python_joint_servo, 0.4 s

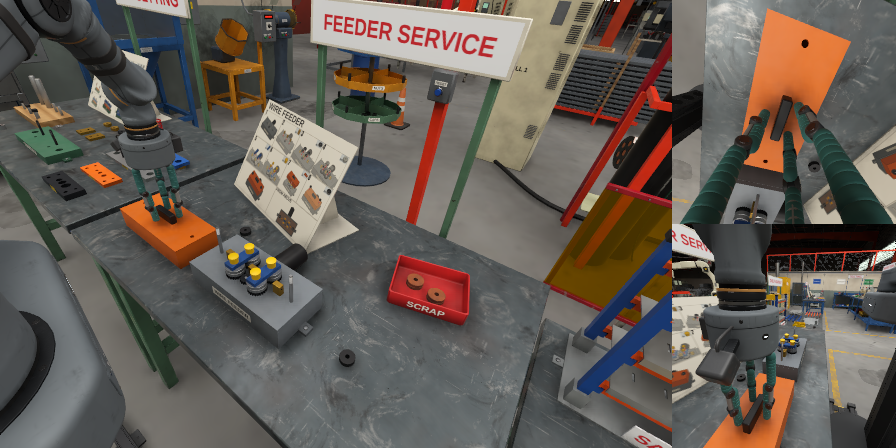R joints -88 43 58 81 -13 48 55, 382 466 899, 0 0 -100, 39 92 0, 45. Torso joints 847. Base. Camera 178 -286 1385, 60 53 -60, 70 -71 7
arm.servo_j([-1.532, 0.759, 1.010, 1.415, -0.219, 0.832, 0.955])
arm.gripper.move(0.045)
torso.move(0.847)
base.move(0.000, 0.000, 0.000)

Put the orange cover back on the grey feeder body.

arm.servo_j([-1.532, 0.759, 1.026, 1.412, -0.213, 0.814, 0.958])
arm.gripper.move(0.010)
